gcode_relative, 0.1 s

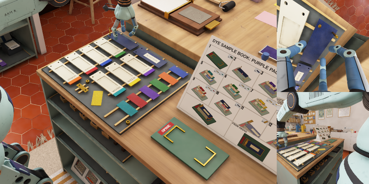R 701 3 48, 1 0 -100, 100 0 1, 58, tips 0 -58 147, 23 14 147, -23 14 147. Base. Camera -173 -905 880, 53 49 -70, 70 -71 3

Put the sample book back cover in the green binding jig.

G91 G1 X-0.1 Y-0.3 Z-4.6 A0.0 B0.0 C0.0 S58.0
